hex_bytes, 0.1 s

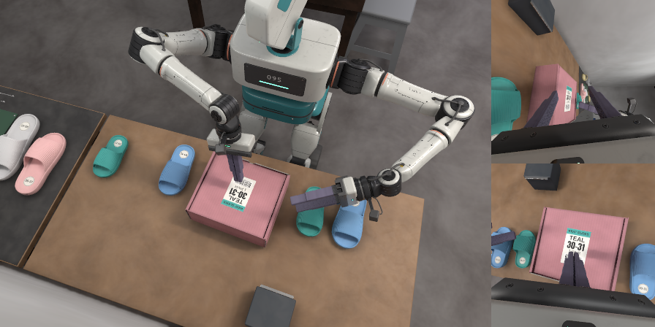R -54 1020 444, 10 94 -32, -93 20 29, 1. L 119 1001 347, -95 28 -13, -27 -96 -8, 77. Base. Camera 1178, -3 90 43, 100 3 0

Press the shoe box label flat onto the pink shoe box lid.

83C8CC73C800800800B9B800800800800800800665800800800
